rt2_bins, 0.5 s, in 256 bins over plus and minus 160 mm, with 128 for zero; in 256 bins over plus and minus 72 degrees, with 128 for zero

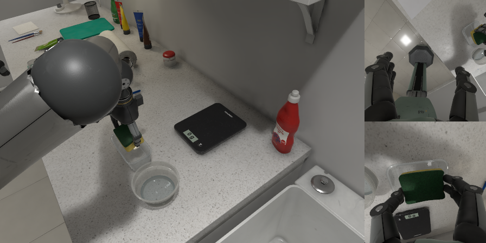R 558 -369 1021, 13 13 -98, 70 68 19, 77, tips 0 -49 145, 23 44 147, 0 45 147, -23 97 134. L 482 -54 1282, 0 0 -100, 0 -100 0, 126, tips 0 76 145, 23 -74 147, 0 -74 147, -23 -74 147. Camera 29 -681 1592, 71 18 -68, 18 -98 -8

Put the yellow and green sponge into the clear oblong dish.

0 128 130 90 128 128 129 131 128 128 128 128 128 128 128 128 128 128 128 128 128 128 128 128 128 128 0 128 128 128 128 128 128 128 128 128 128 128 128
